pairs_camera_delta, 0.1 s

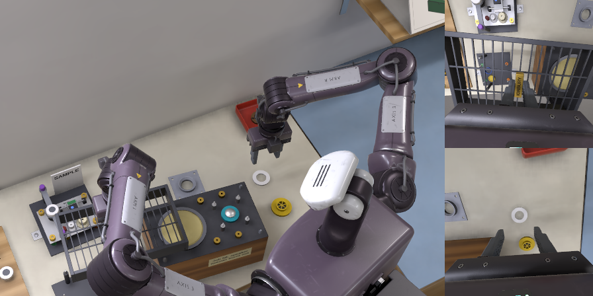R 119 23 2054, -6 58 81, 94 -25 25, 58. L -241 182 1761, -6 58 81, 94 -24 25, 14. Base. Camera 1802, 7 -57 -82

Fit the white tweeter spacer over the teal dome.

R: position x=-1 y=+25 z=+42 rotation rx=+0.4 ry=+0.0 rz=+0.1 | L: position x=+0 y=-1 z=-2 grip=-14 | base forward=+0 left=+0 turn_left=+0.0
